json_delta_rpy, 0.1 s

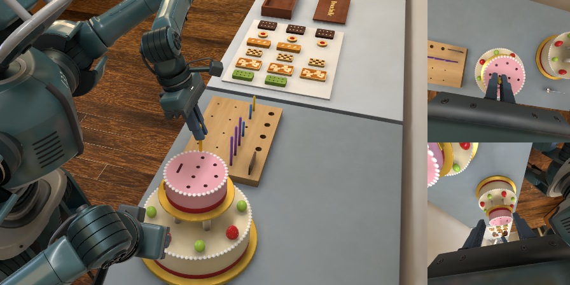R 379 -228 1193, 0 61 -79, -100 0 0, 60. L 404 72 1176, 36 -4 -93, -13 -99 0, 7. Base. Camera 586 -682 1822, -15 74 -66, 98 20 0

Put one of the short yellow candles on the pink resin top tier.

{"left": {"position": {"x": -3.9, "y": -20.8, "z": -1.0}, "rotation": {"roll": -0.3, "pitch": 0.0, "yaw": -2.5}, "grip": 0.05}}
